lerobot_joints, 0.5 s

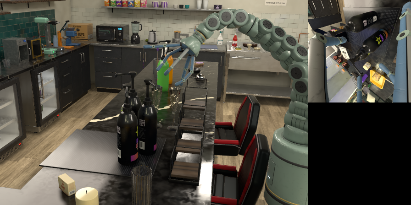R joints -47 4 23 9 -35 25 -122, 641 107 1440, 60 35 -72, -61 78 -12, 120, tips 0 -67 191, 137 -45 167, 39 53 191, -39 53 191, -138 -45 166. Torso joints 269. Camera 433 1421 1777, 18 -93 -33, -98 -20 2
{"j1.pos": -47.2, "j2.pos": 3.7, "j3.pos": 23.5, "j4.pos": 9.3, "j5.pos": -35.5, "j6.pos": 24.6, "j7.pos": -122.3, "grip.pos": 66, "thumb_x.pos": 0.0, "thumb_y.pos": -66.7, "thumb_z.pos": 191.5, "index_x.pos": 137.1, "index_y.pos": -44.5, "index_z.pos": 166.8, "middle_x.pos": 38.5, "middle_y.pos": 53.1, "middle_z.pos": 191.1, "ring_x.pos": -38.7, "ring_y.pos": 53.2, "ring_z.pos": 191.2, "little_x.pos": -138.2, "little_y.pos": -44.9, "little_z.pos": 165.8, "t1.pos": 269.0}

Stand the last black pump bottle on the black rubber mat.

{"j1.pos": -40.5, "j2.pos": -0.9, "j3.pos": 23.3, "j4.pos": 14.9, "j5.pos": -41.5, "j6.pos": 22.8, "j7.pos": -105.6, "grip.pos": 66, "thumb_x.pos": 0.0, "thumb_y.pos": -66.5, "thumb_z.pos": 191.5, "index_x.pos": 138.9, "index_y.pos": -45.2, "index_z.pos": 165.0, "middle_x.pos": 38.9, "middle_y.pos": 53.1, "middle_z.pos": 191.1, "ring_x.pos": -39.1, "ring_y.pos": 53.3, "ring_z.pos": 191.2, "little_x.pos": -138.3, "little_y.pos": -44.3, "little_z.pos": 165.9, "t1.pos": 269.0}
